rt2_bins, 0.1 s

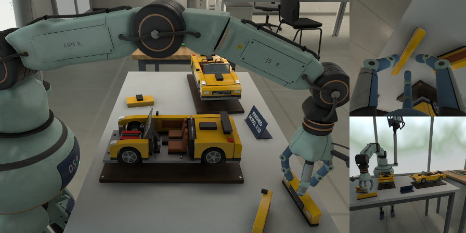R 675 -113 67, -1 0 -100, -99 -15 1, 42, tips 0 -29 147, 24 14 147, -25 15 147. Base. Camera 384 -654 550, -2 87 -49, 100 2 0

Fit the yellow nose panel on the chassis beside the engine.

0 128 128 128 128 128 128 180 128 128 128 128 128 128 128 128 128 128 128 128
